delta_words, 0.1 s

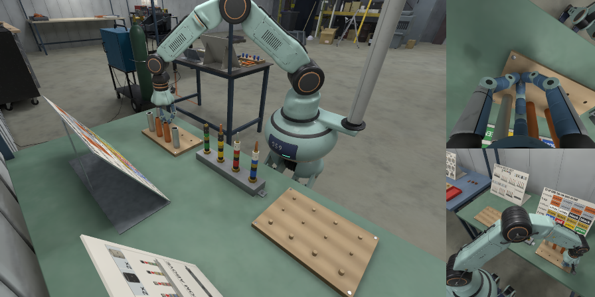R -251 462 895, -1 100 0, 66 1 -75, 3, tips 0 -10 146, 9 5 146, -8 5 146. Base. Camera 496, 1 56 83, 100 -2 0

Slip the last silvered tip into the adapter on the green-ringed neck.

R up 7 close 3t500505497i492496496m506495496 B500500500
